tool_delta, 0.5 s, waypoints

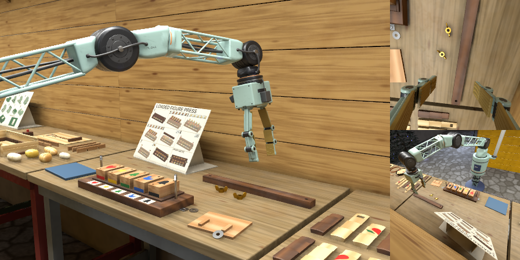R 230 305 1277, 17 98 -13, 66 -2 75, 100. Base. Camera 1306, 0 17 98, 100 1 0

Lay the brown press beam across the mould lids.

R543513547500500500461 B500500500
